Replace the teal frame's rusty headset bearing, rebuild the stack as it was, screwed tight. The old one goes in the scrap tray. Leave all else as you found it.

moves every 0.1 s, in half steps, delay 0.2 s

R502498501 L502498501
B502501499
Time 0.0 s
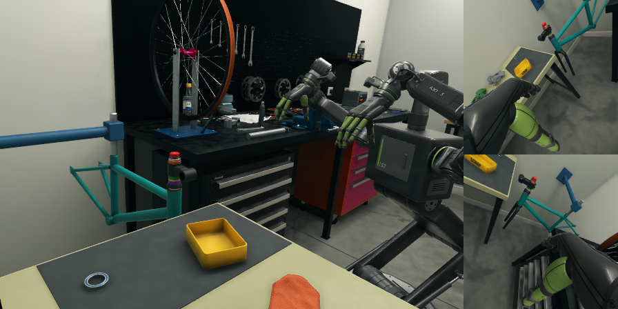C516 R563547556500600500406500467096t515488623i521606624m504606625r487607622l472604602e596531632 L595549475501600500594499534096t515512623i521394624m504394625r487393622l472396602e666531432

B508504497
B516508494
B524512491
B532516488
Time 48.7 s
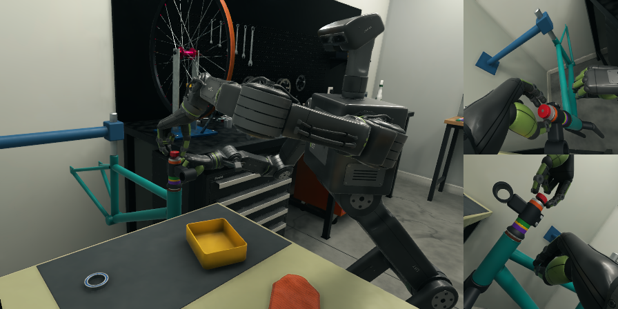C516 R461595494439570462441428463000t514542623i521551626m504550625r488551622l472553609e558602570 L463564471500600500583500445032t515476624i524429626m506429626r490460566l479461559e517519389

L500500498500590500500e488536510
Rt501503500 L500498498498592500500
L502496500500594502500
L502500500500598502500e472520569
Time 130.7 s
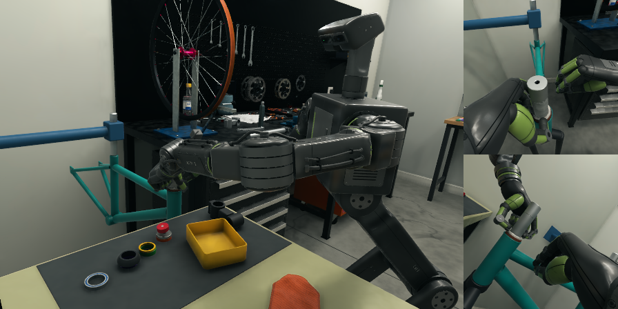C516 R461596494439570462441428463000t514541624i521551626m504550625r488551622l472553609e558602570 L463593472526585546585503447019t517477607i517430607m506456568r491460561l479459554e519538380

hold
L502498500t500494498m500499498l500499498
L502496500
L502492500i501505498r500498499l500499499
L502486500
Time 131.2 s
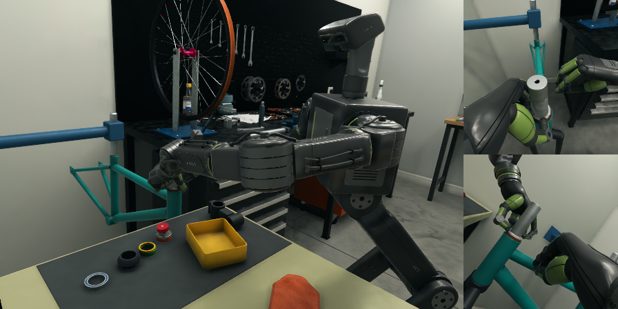C516 R461596494439570462441428463000t514541624i521551626m504550625r488551622l472553609e558602570 L463593472526585546585502447019t517477606i517430607m506456564r490459557l478459551e519538380

L502476500
L502468500
L502466500
L502472500e502480498
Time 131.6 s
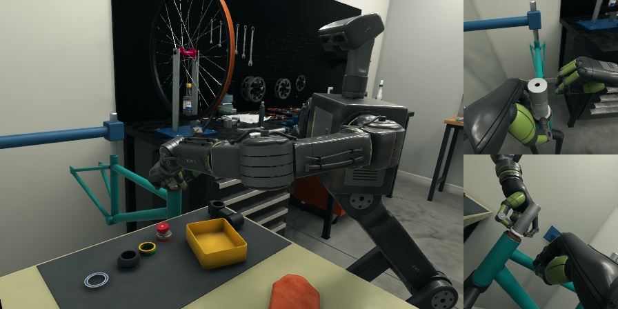C516 R461596494439570462441428463000t514541624i521551626m504550625r488551622l472553609e558602570 L463590472526585546585502447019t517477606i517430607m506455563r490458556l478458551e519536380

L502484500
hold
L502498500
hold
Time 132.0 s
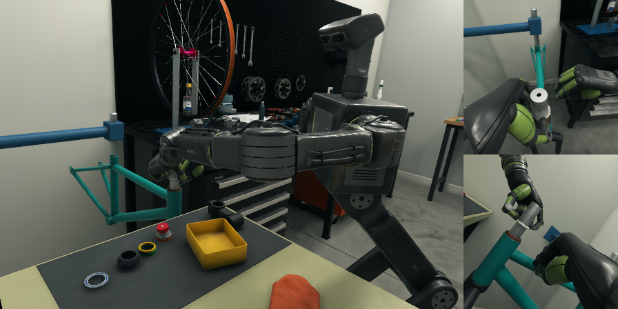C516 R461596494439570462441428463000t514541624i521551626m504550625r488551622l472553609e558602570 L463586472526585546585503447019t517477606i517430607m506455563r490458556l478458551e520534380

L502496500
L502488500
L502474500
L502458500
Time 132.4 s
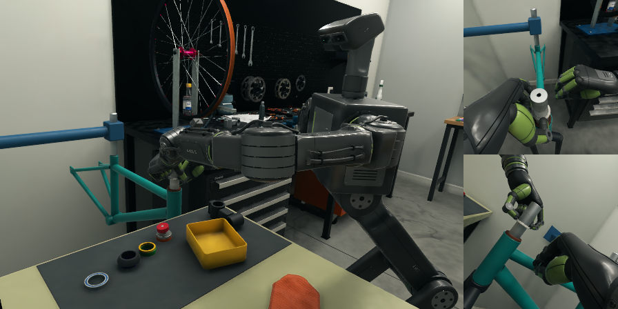C516 R461596494439570462441428463000t514541624i521551626m504550625r488551622l472553609e558602570 L463586472526585546585502447019t517477606i517430607m506455563r490458556l478458551e520533380

L504446501
L504440501
L502440498
L505444493
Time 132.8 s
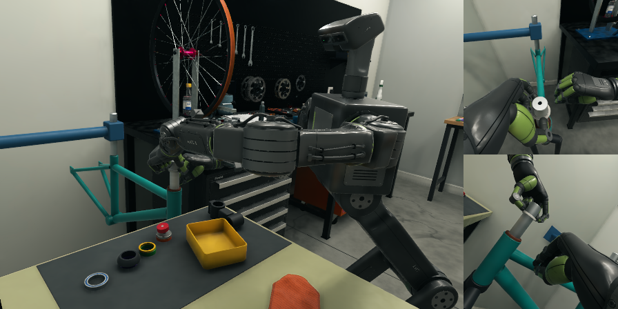C516 R461596494439570462441428463000t514541624i521551626m504550625r488551622l472553609e558602570 L463576472526585546585503447019t517477606i517430607m506455563r490458556l478458551e520529379

L507450481e512476488
L512470457e522484473
L516490434
L521506412
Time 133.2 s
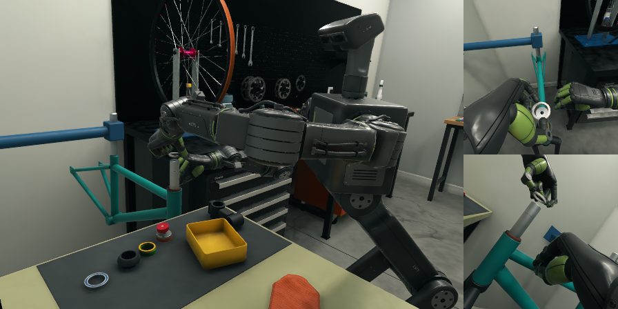C516 R461596494439570462441428463000t514541624i521551626m504550625r488551622l472553609e558602570 L464565469526585546585503447019t517477606i517430607m506455563r490458556l478458551e523524376

L524512402t500495499r500499500
L525514398
L525514398e558516448
L525512398
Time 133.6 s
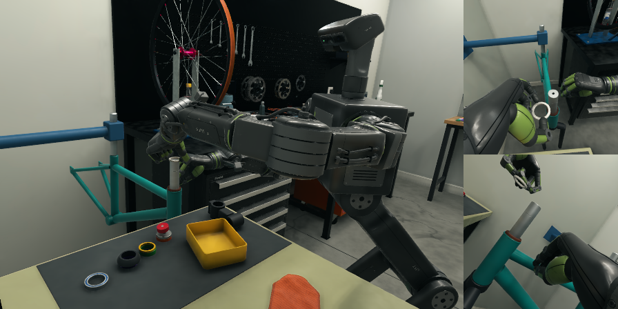C516 R461596494439570462441428463000t514541624i521551626m504550625r488551622l472553609e558602570 L467567453526585546585503447019t517477606i517430607m506455563r490457556l478458551e531528366

L525512398
L525512398
L525514398
L525512398e552510473
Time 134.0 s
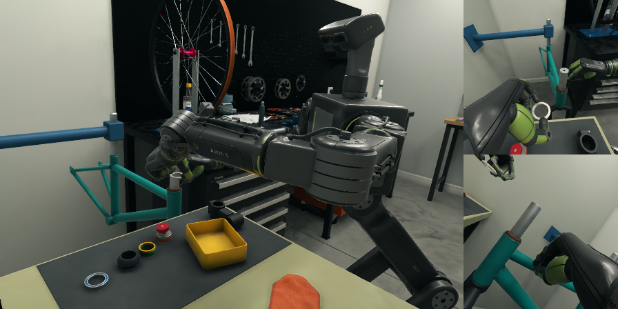C516 R461596494439570462441428463000t514541624i521551626m504550625r488551622l472553609e558602570 L473570428526585546585503447019t517477607i517430607m506455563r490457556l478458551e547533354

L524512400e552504477
L524512400
L524514400
L524518400
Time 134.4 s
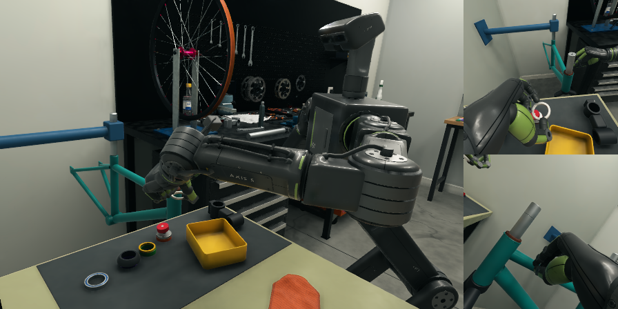C516 R461595494439570462441428463000t514541624i521551626m504550625r488551622l472553609e558602570 L477573408526585546585503447019t517477607i517430607m506455563r490457556l478458551e556534349

L521526406
L519546424
L514564443
L507578469
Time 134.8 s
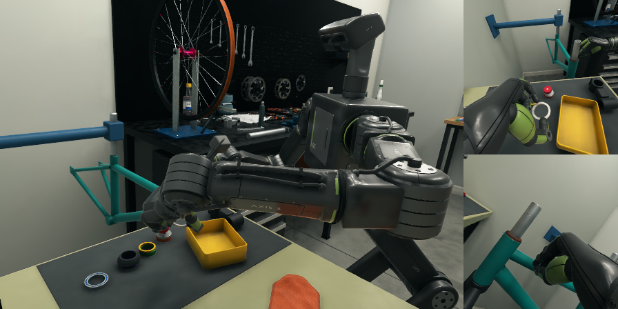C516 R461596494439570462441428463000t514541624i521551626m504550625r488551622l472553609e558602570 L483579385526585546585503447019t517477607i517430607m506455563r490457556l478458551e564537346

L501580490e493512503
L502566500
L502544500
L502528502
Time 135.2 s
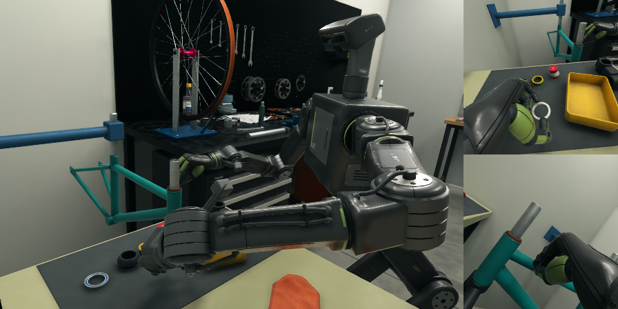C516 R461596494439570462441428463000t514541624i521551626m504550625r488551622l472553609e558602570 L484596378527585546585502447019t517477607i517430607m506455563r490457556l478458551e563541347

L502516502
L502506502
hold
hold
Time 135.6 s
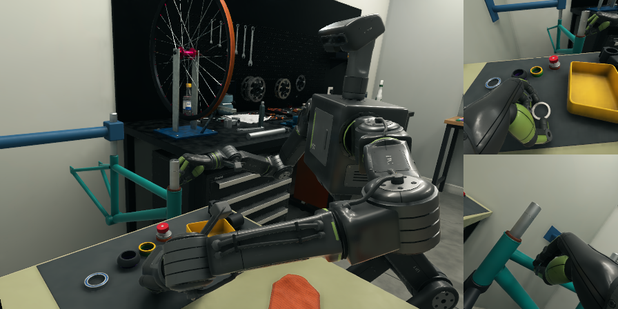C516 R461596494439570462441428463000t514541624i521551626m504550625r488551622l472553609e558602570 L484601378527585546585502447019t517477607i517430607m506455563r490457556l478458551e562542347

Lt499497499i500503499
Lt500500501i500501500
Lt500502500i500498500
Lt500505500i500495500
L502500502t497508501i499492500m500501503r500501502l500501501
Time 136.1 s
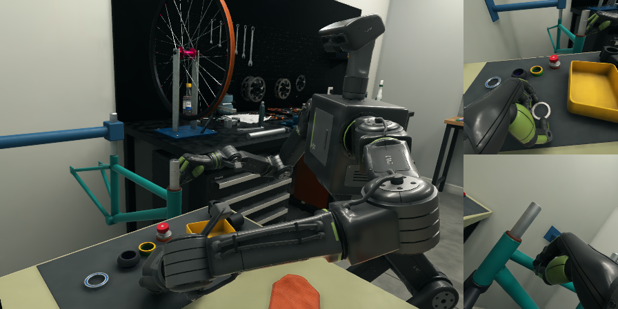C516 R461596494439570462441428463000t514541624i521551626m504550625r488551622l472553609e558602570 L484602378526585546585502447019t517477607i517430607m506455563r490457556l478458551e562542347

Lt496508501i499494500m500500506r500500504l501503503
Lt496507501m500500506r500501504l500501504
Lt498506500m500500506r500503504l500501503
Lt499506500m500501505r500503504l500501506
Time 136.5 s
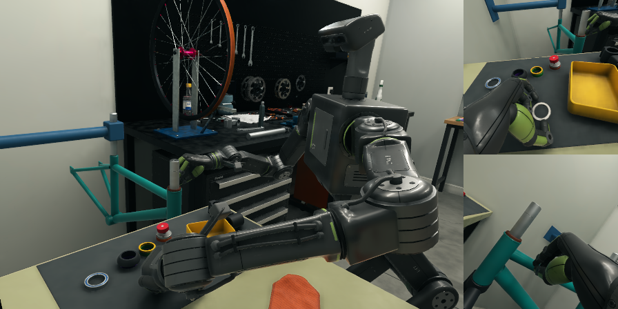C516 R461596494439570462441428463000t514541624i521551626m504550625r488551622l472553609e558602570 L484601379526585546585502447028t516482607i516422607m506456567r490457559l478460553e562542347

Lm500501504r500501504
L504496501r500499503
L506486501t498505499r500500502
L504464501r500500502
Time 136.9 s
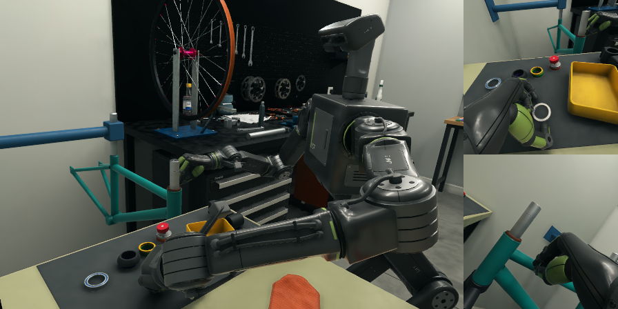C516 R461596494439570462441428463000t514541624i521551626m504550625r488551622l472553609e558602570 L484601379527585546585502447030t516484608i516422607m506457573r490460564l478461559e562542347

L502438502t500498499m500500501
L501418510t501497499
L499408524
L493412546
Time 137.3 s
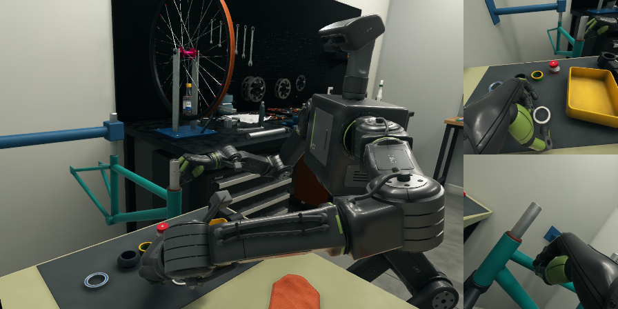C516 R461596494439570462441428463000t514541624i521551626m504550625r488551622l472553609e558602570 L484592379526585546585502447032t515486607i516422607m506457574r490460566l478461559e564539346

L488430571t501499500
L481450590e477486507
L480468600502500500500e468488512
L479476604e466488513
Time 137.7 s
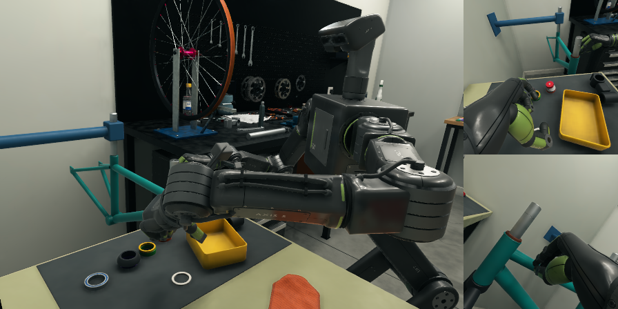C516 R461596494439570462441428463000t514541624i521551626m504550625r488551622l472553609e558602570 L482576390526585546585502447030t516484607i516422607m506457574r490460566l478461559e562536347

L479482604e459490516
L479480604e455492520
L479480604e452490523
L479478604502500502500e447484529
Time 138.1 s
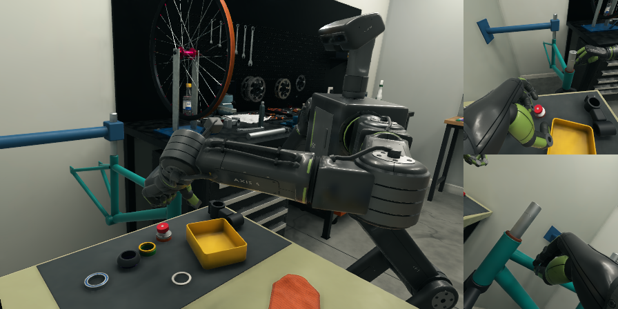C516 R461596494439570462441428463000t514541624i521551626m504550625r488551622l472553609e558602570 L476572412526584547585503447029t516484607i516422607m506457574r490460566l478461559e553534351

L479478604
L481478604
L481480602
L479480602e443480548
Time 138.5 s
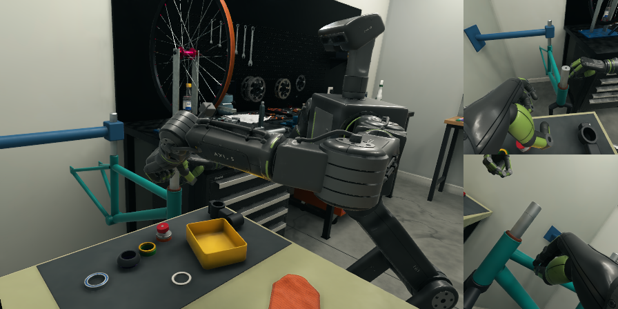C516 R461596494439570462441428463000t514541624i521551626m504550625r488551622l472553609e558602570 L472568431526584547585503447029t516484607i516422607m506457574r490460566l478461559e544531356

L479480602502500500500e441474556
L480482600
L480484594
L484498581
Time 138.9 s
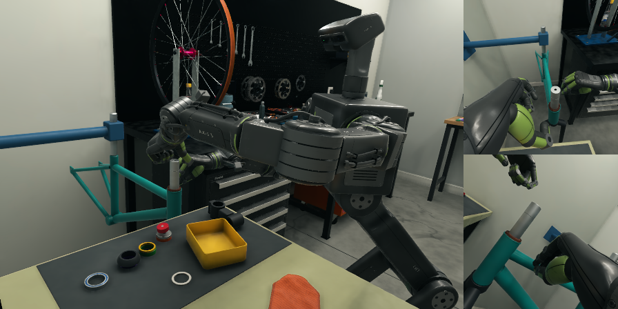C516 R461596494439570462441428463000t514541624i521551626m504550625r488551622l472553609e558602570 L467564456526584548585504447029t516484607i516422607m506457574r490460566l478461559e528526370

L490520557
L495550534
L498578514e488532510
L500592502e496538501
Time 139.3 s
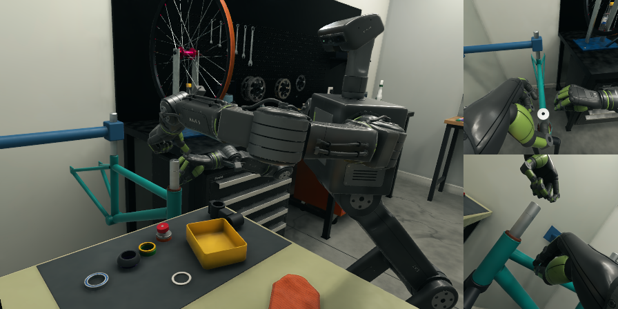C516 R461596495439570462441428463000t514541624i521551626m504550625r488551622l472553609e558602570 L463566472526584548585504447029t516484607i516422607m506457574r490460566l478461559e521527379

L500592498
L504584501
L504558503
L504538501m500499501
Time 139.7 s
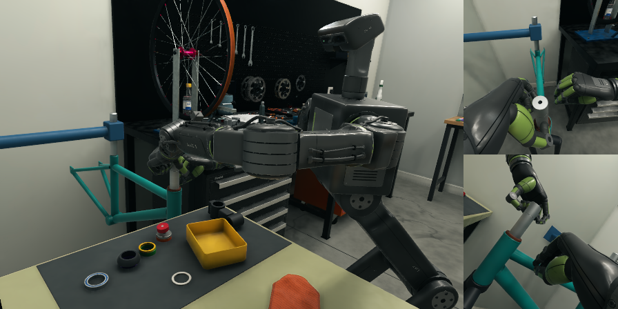C516 R461596494439570462441428463000t514541624i521551626m504550625r488551622l472553609e558602570 L463585472526584548585504447029t516484607i516422607m506457574r490460566l478461559e520536379

L504526501
L504516503
hold
hold
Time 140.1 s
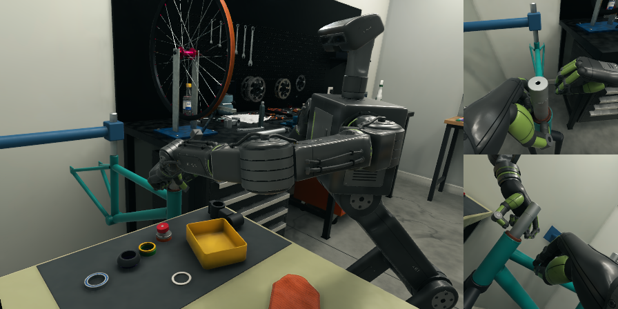C516 R461596494439570462441428463000t514541624i521551626m504550625r488551622l472553609e558602570 L463594472526584548585504447030t516484607i516422607m506456574r490460566l478461559e520540380

Lm500500501
hold
Lt501487499i501512500
L504498503
Li501511500
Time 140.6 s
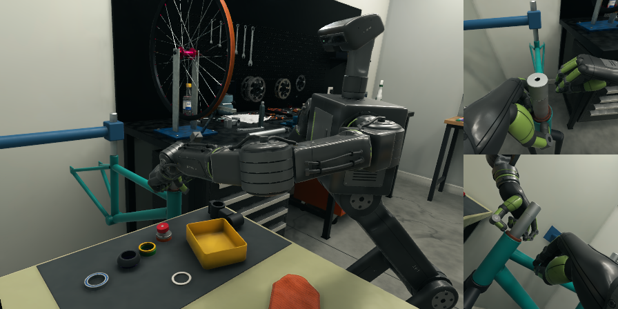C516 R461596494439570462441428463000t514541624i521551626m504550625r488551622l472553609e558602570 L463594472526584548585504447029t516484607i516422607m506456574r490460566l478461559e520540380

Lt500500499i500499499m500500499r500500499
Lt500499498i501501498m500500497r500500497l501499498
hold
Lt500495499i501504499m500500497r500500497l501499497
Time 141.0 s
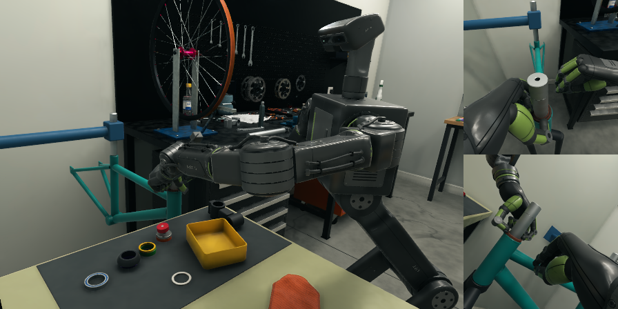C516 R461596494439570462441428463000t514541624i521551626m504550625r488551622l472553609e558602570 L463594472526584548585504447022t517479607i517428608m506456573r490460565l478461559e520540380

Li500504499m500500497r500500497
Lm500500497r500500497l500500498
Lm500500497r500500497l500500498
Lt500496499m500500497l500500498
Lm500500497r500499498l500499498
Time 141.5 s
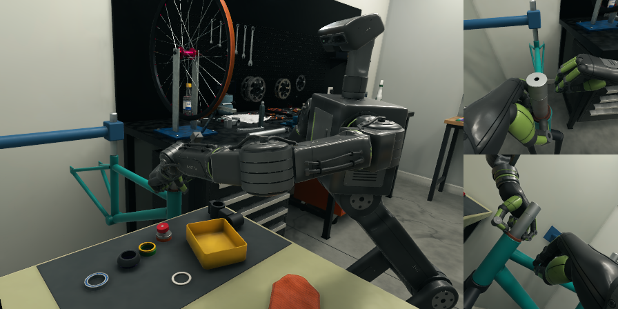C516 R461596494439570462441428463000t514541624i521551626m504550625r488551622l472553609e558602570 L463594472526584548585504447022t517479607i517428607m506456568r490460561l479460555e519540380

Li500503499l500499498
L502498502i500504499
L502500502r499499499
L502502500
Li501504499
Lm500500499
hold
L502502502r500499499
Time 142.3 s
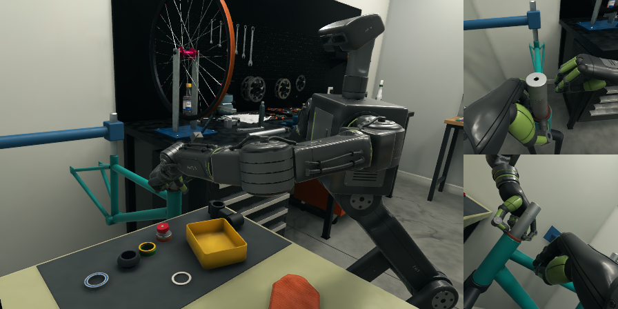C516 R461596494439570462441428463000t514541624i521551626m504550625r488551622l472553609e558602570 L463594472526584548585504447022t517479606i517428608m506456565r490458558l478459553e520540380

hold
Lt501488497i501510496m500500501r500500501l500500501
Lt501482494i502516493
Lm500500502
Lt502481494i503517493
L502500500i503518492
L502498500t502480493
L502494502t502479493i504519492m500500499
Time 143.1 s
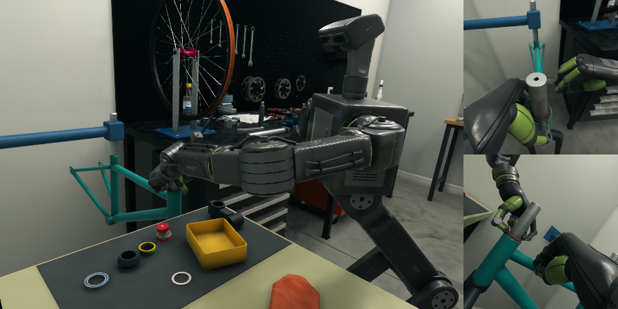C516 R461596494439570462441428463000t514541624i521551626m504550625r488551622l472553609e558602570 L463594472526584548585504447022t517479607i517428607m506456566r490458559l478459553e519540380

L502492502
L502490502t502478492i504520491r500500499l501500499
L504490503t502477491i503520489
L503488505i502521488
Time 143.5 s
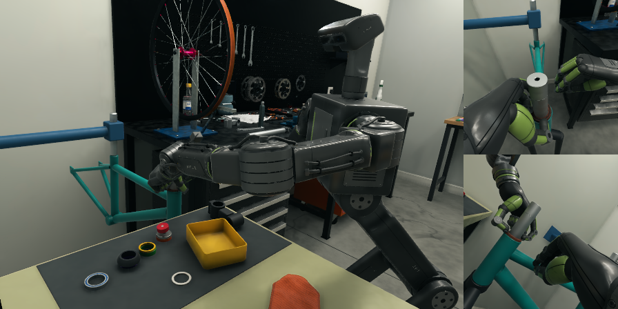C516 R461596494439570462441428463000t514541624i521551626m504550625r488551622l472553609e558602570 L463594472526584548585503447021t517478607i518428609m506456566r490458559l478459553e520540380

L501486504i502522488
L502486502t503476490m500500499
L502486502
L502486502502498502500t504474488i505523487
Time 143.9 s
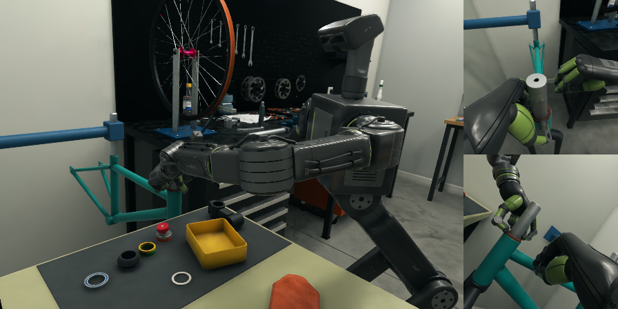C516 R461596494439570462441428463000t514541624i521551626m504550625r488551622l472553609e558602570 L463594472526584548585503447021t516478608i516428608m506456565r490458558l479459553e520540380

L502484500
hold
L500486502t504472487i500521488m500500499r500499499l500500499e495490505
L499482504t503472486i499522487
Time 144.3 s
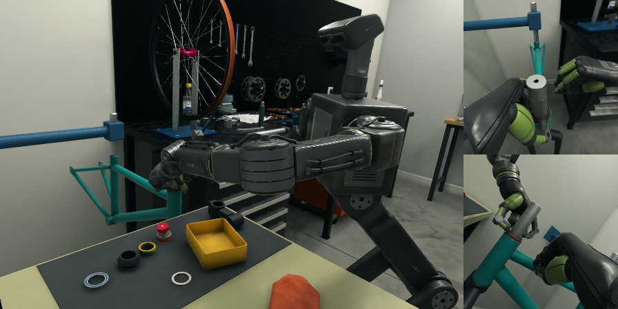C516 R461596494439570462441428463000t514541624i521551626m504550625r488551622l472553609e558602570 L463593472526584548585504448017t516477607i522433607m506456565r490458558l479459553e520539379

L499478504t504471485r500499499
L500476502t505471484i501523485
L500472502t506471483i502524484r500500499l500499500
L497472504t505472484i502524484m500499499l500499499
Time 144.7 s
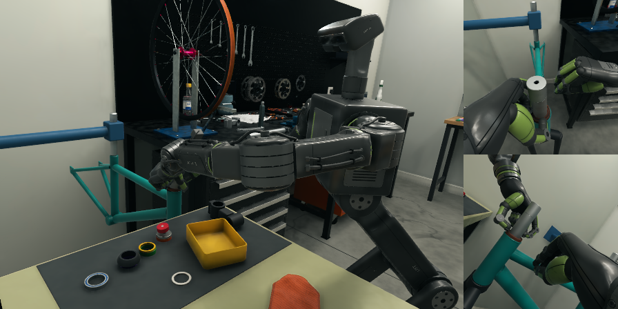C516 R461596494439570462441428463000t514541624i521551626m504550625r488551622l472553609e558602570 L464593472527584548585503448017t515476609i520433608m506456564r490457557l478459552e520537380

Lt505476486i504523485
L504496501500500500500t505480489i504519488m500499498r500499498l500499498
Lt505484491i503515491
hold
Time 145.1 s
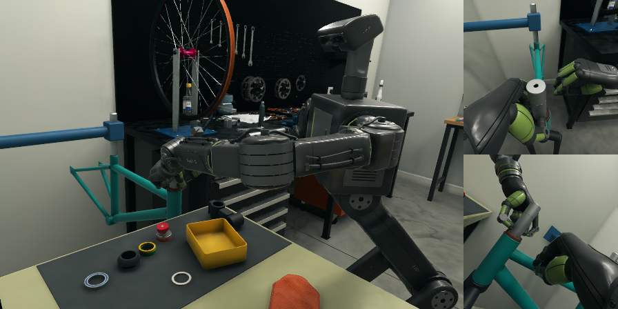C516 R461596494439570462441428463000t514541624i521551626m504550625r488551622l472553609e558602570 L464591473526584548585503447013t514472608i517434609m506455563r490457556l478458551e520537380

Lt503485492l501500501
hold
Lt503486493i501513493m500500501r500500501
L504496501t501493497i500506497
L502496500500500502500t500501500i501500500m500500499r500500499l500500499
Lt500503500i501497500m500500499r500500499
L502498498t500505501i500495500
